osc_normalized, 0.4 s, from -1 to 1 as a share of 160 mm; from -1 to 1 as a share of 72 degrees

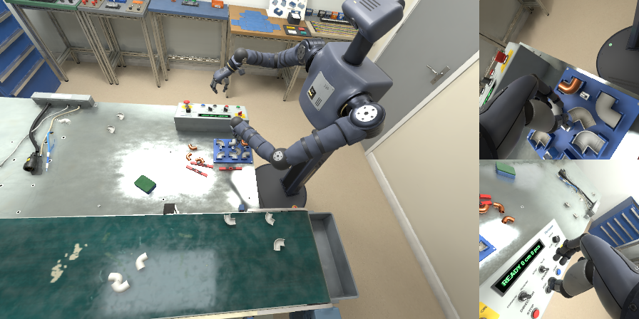R 462 -363 261, 0 0 -100, 100 0 0, 30, tips 15 24 124, 24 70 125, 6 69 125, -10 40 66, -22 39 59. L 392 -118 67, 15 16 -97, 59 77 22, 4, tips 15 -33 125, 15 -60 126, 6 -44 74, -10 -40 66, -21 -39 59. Base. Camera 694 583 1011, -24 -51 -83, -96 25 13

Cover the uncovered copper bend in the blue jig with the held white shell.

[0.000, 0.000, 0.000, 0.000, 0.000, 0.000, 0.36, 0.000, 0.000, 0.000, 0.000, 0.000, 0.000, 0.000, 0.000, 0.000, 0.000, 0.000, 0.000, 0.000, 0.000, 0.000, 0.017, 0.008, -0.091, 0.000, 0.000, 0.000, 0.91, 0.000, 0.000, 0.000, 0.000, 0.000, 0.000, 0.000, 0.000, 0.000, 0.000, 0.000, 0.000, 0.000, 0.000, 0.000, 0.000, 0.000, 0.000]
